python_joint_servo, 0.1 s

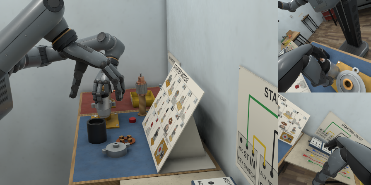R joints 57 79 -17 111 -101 96 -141, 502 -220 1186, 0 0 -100, 100 0 0, 96, tips 17 -13 122, 29 106 124, 6 107 125, -18 107 121. L joints 6 80 5 111 121 -99 -77, 410 359 980, -2 2 -100, 30 95 2, 60, tips 17 -8 123, 27 -85 124, 6 -85 124, -13 -40 66. Torso joints 637. Base. Camera 675 -1080 1461, -7 95 -31, 100 6 -5
right.servo_j([0.987, 1.385, -0.290, 1.936, -1.771, 1.676, -2.456])
right.gripper.move(0.096)
right.move_thumb(0.017, -0.013, 0.122)
right.move_index(0.029, 0.106, 0.124)
right.move_middle(0.006, 0.107, 0.125)
right.move_ring(-0.018, 0.107, 0.121)
left.servo_j([0.106, 1.390, 0.084, 1.944, 2.107, -1.725, -1.344])
left.gripper.move(0.060)
left.move_thumb(0.017, -0.008, 0.123)
left.move_index(0.027, -0.085, 0.124)
left.move_middle(0.006, -0.085, 0.124)
left.move_ring(-0.013, -0.040, 0.066)
torso.move(0.637)
base.move(0.000, 0.000, 0.000)

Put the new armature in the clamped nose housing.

right.servo_j([0.986, 1.385, -0.289, 1.936, -1.770, 1.675, -2.456])
left.servo_j([0.112, 1.405, 0.091, 1.943, 2.126, -1.729, -1.338])
left.gripper.move(0.059)
left.move_thumb(0.017, -0.009, 0.123)
